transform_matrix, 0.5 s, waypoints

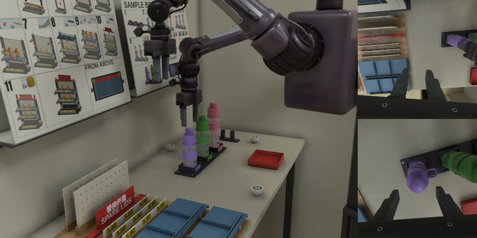R 553 9 212, 0 0 -100, 2 -100 0, 64. L 515 204 421, 1 0 -100, 4 -100 0, 28. Base. Camera -309 1111 632, 61 -74 -28, -77 -63 -3
right matrix: 1.000 0.019 0.002 0.553 0.019 -1.000 -0.001 0.009 0.001 0.001 -1.000 0.212; gripper: 0.064
left matrix: 0.999 0.036 0.006 0.515 0.036 -0.999 0.000 0.204 0.006 0.001 -1.000 0.421; gripper: 0.028
base: 0.000 0.000 0.000

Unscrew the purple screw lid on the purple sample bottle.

right matrix: 1.000 0.020 0.001 0.556 0.020 -1.000 -0.002 0.009 0.001 0.002 -1.000 0.144
left matrix: 0.999 0.036 0.005 0.516 0.036 -0.999 -0.001 0.205 0.005 0.001 -1.000 0.421
